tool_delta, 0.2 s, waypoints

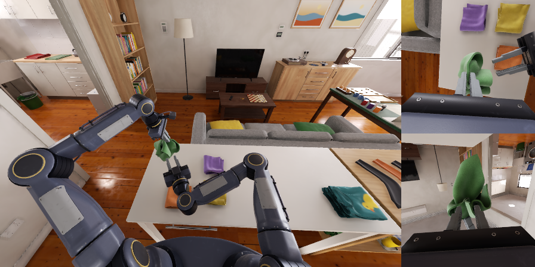R -142 532 405, -42 0 91, -91 0 -42, 27. L -165 459 478, 22 96 20, -2 21 -98, 7. Base. Camera 1595, 0 66 75, 100 0 0

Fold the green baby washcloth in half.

R499504502505500500500 L501500501500500500501 B500500500
